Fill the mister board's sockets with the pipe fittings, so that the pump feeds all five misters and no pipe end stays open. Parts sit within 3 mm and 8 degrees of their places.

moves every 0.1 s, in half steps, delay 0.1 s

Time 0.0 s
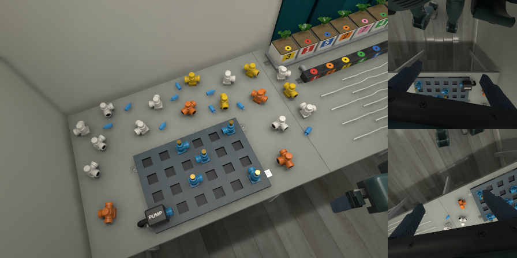C565 R571623267501600500401500486110e641580246 L506616215500600499401500485110e437590208

hold
B503498501
B510494503
B521487505
B532480507
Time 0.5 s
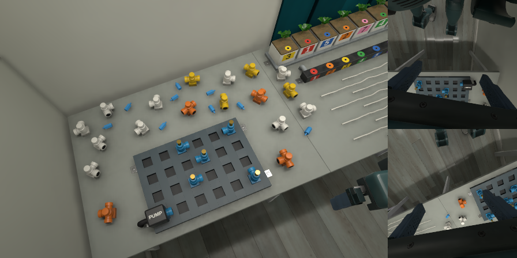C565 R572623273501600500401501485110e642580251 L508616220500600500401500484110e439590211

B542474509
B549471512
B554468513
B557466514
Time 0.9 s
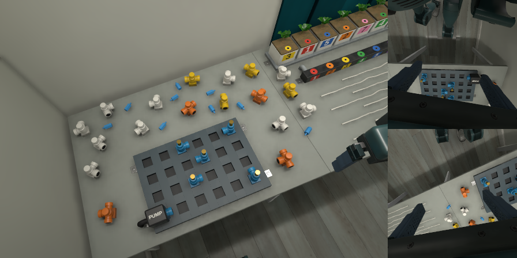C565 R577623296501600500402501482110e648580274 L515616242500600500402500481110e446590228

B558465513
B556466513
B552468512
B547472512
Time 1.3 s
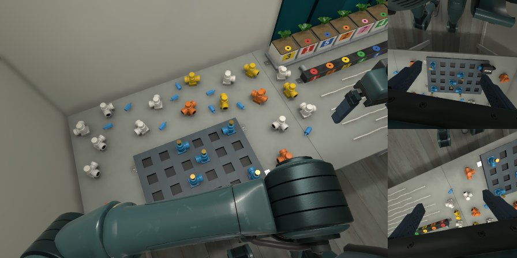C565 R582623319501600499402500478110e654580303 L522616263500600499403500478110e454590250

B539477510
B530482507
B519488504
B508495502
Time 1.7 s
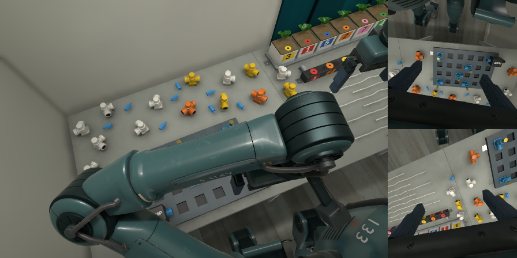C565 R585623335500600499403500476110e657580320 L526616277500600499403499475110e458590262

hold
hold
hold
hold
